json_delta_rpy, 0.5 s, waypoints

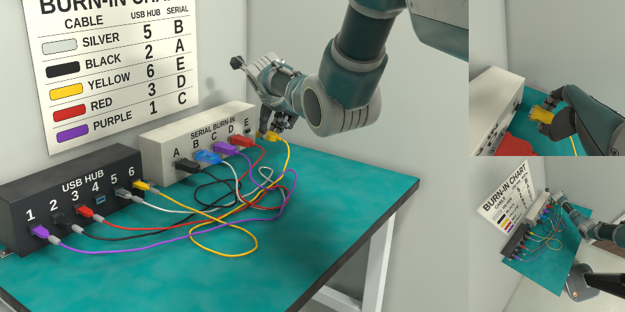R 115 -787 63, 21 -22 -95, -72 -69 0, 25, tips 15 27 124, 24 68 125, 6 66 125, -10 43 56, -22 41 51. Base. Camera 260 335 486, -5 -92 -40, -100 5 0

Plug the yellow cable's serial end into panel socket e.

{"arm": {"position": {"x": 8.2, "y": -10.8, "z": -6.0}, "rotation": {"roll": 0.1, "pitch": 0.0, "yaw": 3.0}, "grip": 0.11, "thumb": {"thumb_x": 1.0, "thumb_y": 14.0, "thumb_z": -4.0}, "index": {"index_x": -1.0, "index_y": -8.0, "index_z": -2.0}, "middle": {"middle_x": 0.0, "middle_y": -5.0, "middle_z": -2.0}, "ring": {"ring_x": -0.1, "ring_y": 0.3, "ring_z": -0.4}, "little": {"little_x": 0.7, "little_y": -0.9, "little_z": 0.9}}, "base": {"forward": 0.2, "left": -0.1, "turn_left": 0.0}}
